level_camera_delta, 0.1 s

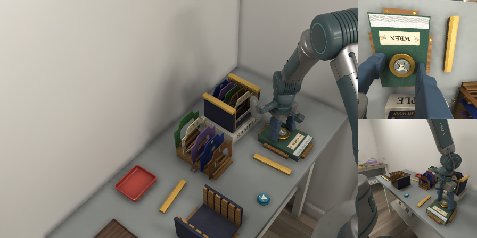R 265 1117 970, -7 100 -6, -82 -9 -56, 70. Base. Camera 1159, -5 72 69, 100 8 0

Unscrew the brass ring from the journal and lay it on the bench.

R500503500500500500500 B500500500
